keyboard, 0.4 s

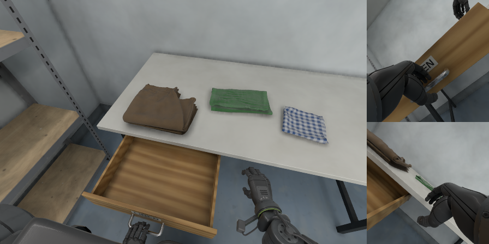R 210 560 221, -4 84 53, 7 -53 85, 39, tips 12 14 105, 17 65 105, 3 66 105, -11 65 102, -23 67 92. L -134 699 94, 18 67 72, -16 74 -65, 34, tips 12 -16 104, 18 -63 105, 4 -63 105, -10 -63 102, -23 -65 92. Base. Head 14 49. Camera 1387, 0 75 66, 100 0 0

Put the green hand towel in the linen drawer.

L> a5 r16 s18 z4 thumb 0 1 0
